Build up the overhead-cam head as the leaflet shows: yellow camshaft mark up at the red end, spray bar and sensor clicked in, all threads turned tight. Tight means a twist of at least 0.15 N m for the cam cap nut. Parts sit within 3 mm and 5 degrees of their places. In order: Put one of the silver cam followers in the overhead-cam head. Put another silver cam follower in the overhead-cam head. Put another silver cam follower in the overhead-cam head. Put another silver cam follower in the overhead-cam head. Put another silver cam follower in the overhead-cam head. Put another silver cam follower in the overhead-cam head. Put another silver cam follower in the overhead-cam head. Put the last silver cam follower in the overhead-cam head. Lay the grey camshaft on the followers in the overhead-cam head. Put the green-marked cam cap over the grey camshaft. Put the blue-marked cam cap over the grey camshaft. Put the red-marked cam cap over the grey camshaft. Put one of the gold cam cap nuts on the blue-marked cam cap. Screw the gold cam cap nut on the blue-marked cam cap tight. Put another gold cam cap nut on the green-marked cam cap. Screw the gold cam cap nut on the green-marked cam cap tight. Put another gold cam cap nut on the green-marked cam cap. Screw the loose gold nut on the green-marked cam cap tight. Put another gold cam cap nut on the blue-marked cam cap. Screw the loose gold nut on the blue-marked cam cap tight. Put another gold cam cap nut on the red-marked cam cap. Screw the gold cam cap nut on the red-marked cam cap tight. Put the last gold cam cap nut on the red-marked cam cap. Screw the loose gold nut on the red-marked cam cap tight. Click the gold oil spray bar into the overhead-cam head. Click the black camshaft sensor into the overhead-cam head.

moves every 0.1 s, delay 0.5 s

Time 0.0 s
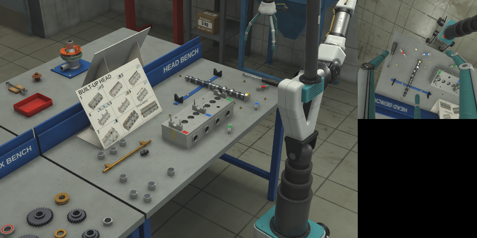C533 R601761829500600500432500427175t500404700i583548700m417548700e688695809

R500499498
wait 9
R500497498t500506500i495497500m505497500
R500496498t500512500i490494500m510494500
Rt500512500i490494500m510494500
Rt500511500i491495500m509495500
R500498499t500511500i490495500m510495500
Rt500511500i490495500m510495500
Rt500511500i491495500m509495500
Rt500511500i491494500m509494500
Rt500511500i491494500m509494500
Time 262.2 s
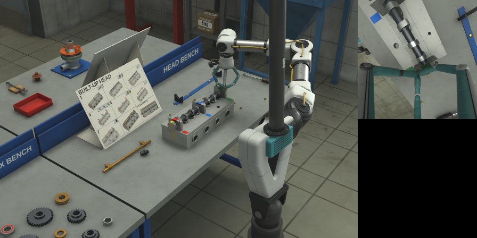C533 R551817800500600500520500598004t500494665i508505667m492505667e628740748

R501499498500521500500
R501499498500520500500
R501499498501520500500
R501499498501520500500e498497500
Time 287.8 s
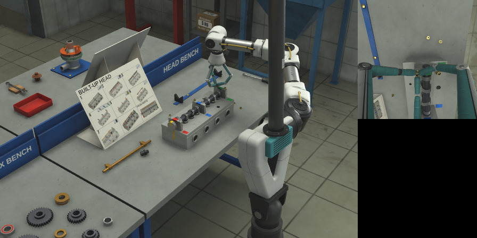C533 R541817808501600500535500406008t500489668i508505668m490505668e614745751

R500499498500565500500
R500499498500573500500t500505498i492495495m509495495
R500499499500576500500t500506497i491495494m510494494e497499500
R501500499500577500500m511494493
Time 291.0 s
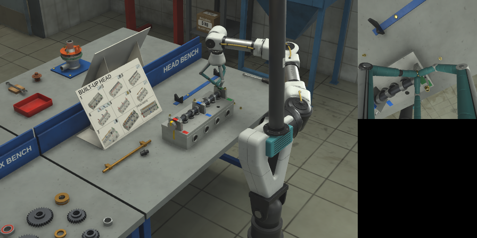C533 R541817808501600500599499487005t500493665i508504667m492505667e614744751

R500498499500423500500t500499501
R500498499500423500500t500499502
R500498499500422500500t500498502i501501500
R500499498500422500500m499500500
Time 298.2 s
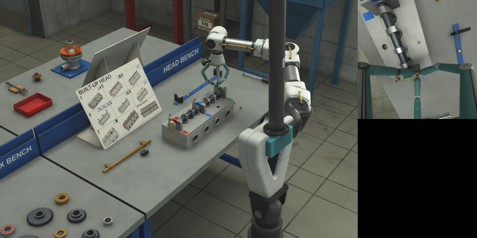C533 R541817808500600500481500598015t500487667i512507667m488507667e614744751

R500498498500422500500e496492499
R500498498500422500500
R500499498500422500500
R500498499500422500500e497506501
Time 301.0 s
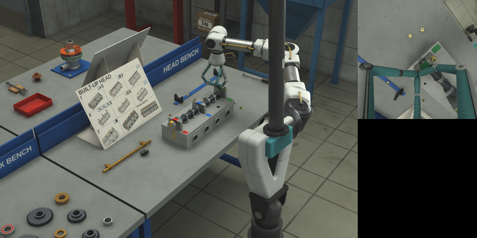C533 R541817808500600500454500411004t500494665i507505667m492505667e614745751

R501499499500569500500t500512494i479488484m521489485
R501499499500569500500
R501499499500569500500t500513493i478488482m522488483
R501499499500569500500i477487482m523488483
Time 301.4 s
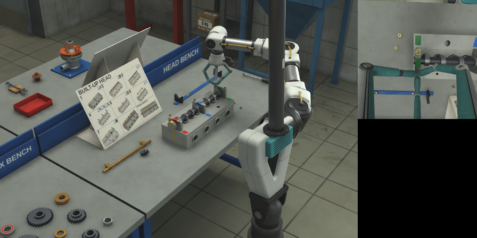C533 R541817808500600500409500459004t500494665i507505667m492505667e614743751

R501499499500569501500t500514492i476487481m524488482
R501499499500570501500
R501499499500570501500i475486479m525487480
R501499499500569500500t500515492m526487480
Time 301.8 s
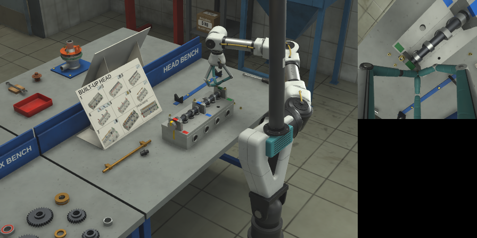C533 R541817808500600500410500543004t500494665i507505667m492505667e614742751

R501499499500567500500t500516491i474486478m526486479
R501499498500554500500i473485477m527486479
R501499498500540500500
R501499498500528500500
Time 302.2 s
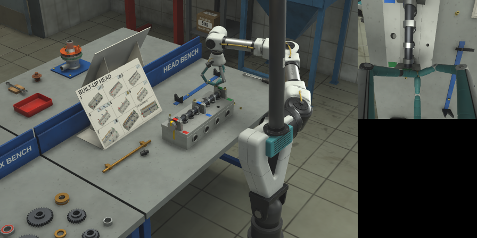C533 R541817808500600500465500594004t500494665i507505667m492505667e614743751

R501499498500523500500
R501499498500521500500
R501499498501521500500
R501499498501520500500i473486476m527486477
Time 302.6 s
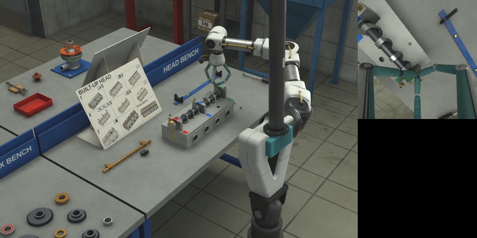C533 R541817808500600500533500594004t500494665i507505667m492505667e614743751

R501499498500520500500
R501499498500520500500
R501499498500521500500
R501499498500521500500t500515492i472486476
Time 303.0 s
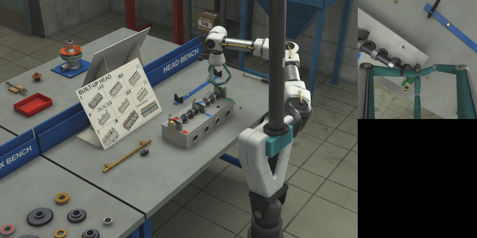C533 R541817808500600500557500582004t500494665i507505667m492505667e614743751

R501499498500521500500
R501499498500521500500
R501499498501520500500
R501499498501520500500
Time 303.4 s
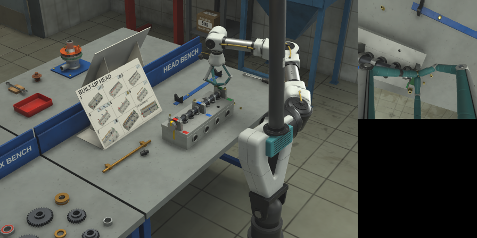C533 R541817808500600500574500567004t500494665i507505667m492505667e614743751

R501499498501520500500
R501499498500517500500
R501499498500513500500
R501499498500509500500t500515493i471486475m528486477
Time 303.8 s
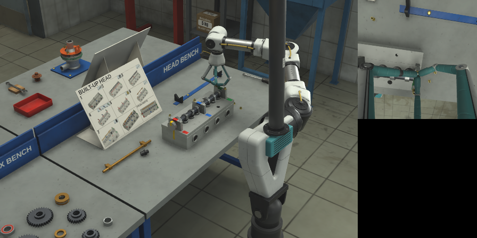C533 R541817808500600500588500548004t500494665i507505667m492505667e614744751

R501499498500508500500
R500498498500500500500
hold
hold
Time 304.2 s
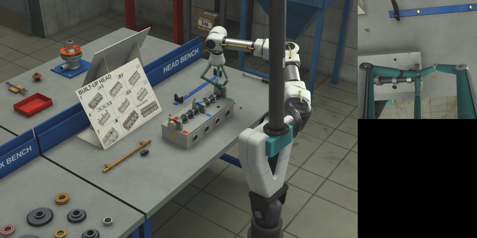C533 R541817808500600500596500530004t500494665i508505667m492505667e614744751

hold
Rt500514494i470487474m528486476
Rt500512494i473488477m526487479
Rt500506498i486494491m513494492
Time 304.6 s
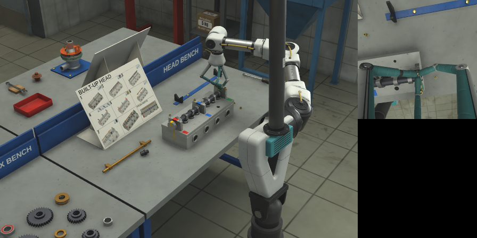C533 R541817808500600500597500524004t500494665i508505667m492505667e614744751

Rt500499500i500500501m500500501
Rm499500500
Rt500498500i501501500m498501500
Rt500497500i502501500m498501500
R500499498t500495500i503502499m497502500
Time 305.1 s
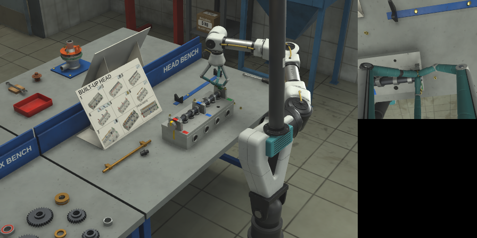C533 R541817808500600500596500526004t500494665i508505667m492505667e614744751

Rt500494501i505503499m496502500
Rt500495502
Ri502501500
hold
R502494499500498500500
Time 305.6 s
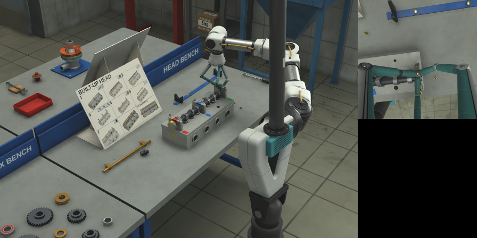C533 R541817808500600500597500526008t500491665i509505668m491506667e614744751

R504488500500495500500
R512484504500487500500
R522484507500477500500
R532487512500466500500
R540489514500456500500e519502499
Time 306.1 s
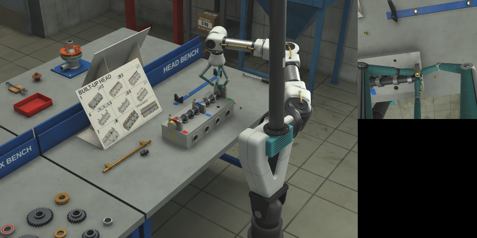C533 R541817808500600500597500526019t500485667i514508667m487508667e614744751

R541496515500451500500e519504498
R539505514500448500500e517507498
R534519512500445500500e515513499
R528532510500440500500e513516499
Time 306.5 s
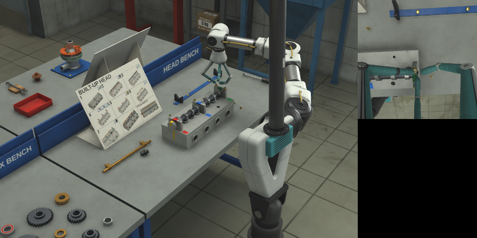C533 R544814810500600500593500537019t500485667i514508667m487508667e616743751

R521542507501436500500e509519501
R516549505501434500500e504519502
R510550503501437500500
R507549501500442500500
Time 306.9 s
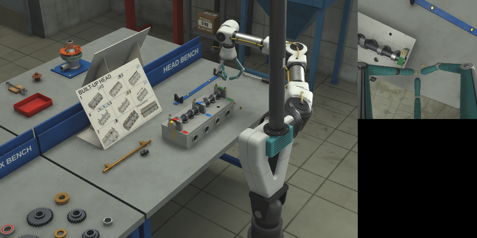C533 R556812815499600500563500578019t500485667i514508667m487508667e623744750

R505544500500451500500
R503538499500459500500
R501530498501470500500
R500524498501479500500
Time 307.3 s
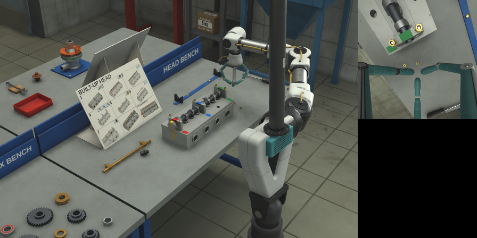C533 R564825818499600500499500600019t500485667i514508667m487508667e627749750

R500516498501488500500
R500508498500494500500
hold
hold
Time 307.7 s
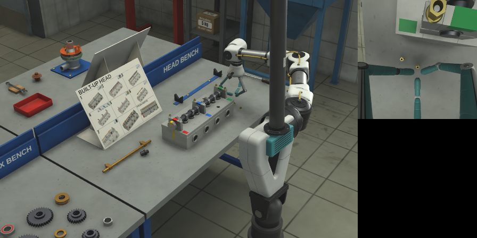C533 R566840819500600499444501583019t500485667i514508667m487508667e627755750

hold
R500493499500499500500
R500488499500495500500
R500487499501478500500e496496502
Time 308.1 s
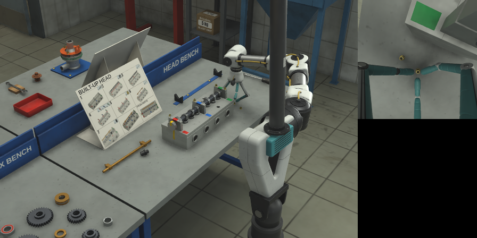C533 R566847819500600500429500571019t500485667i514508667m487508667e627758750

R500491499501460500500e497497501
R500496499500446500500e495499501
R500498498500440500500e496502501
R500498498500438500500
R500498498500438500500
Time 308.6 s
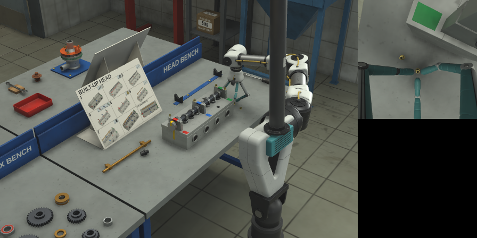C533 R566846819500600499428500569019t500485667i514508667m487508667e627757750

R500499499500439500500
R500500499501443500500e497503501
R500505499501459500500
R500508499
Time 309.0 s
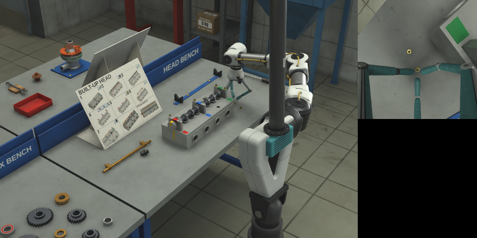C533 R566844819500600500403500526019t500485667i514508667m487508667e627756750

R500508498500491500500
hold
hold
hold
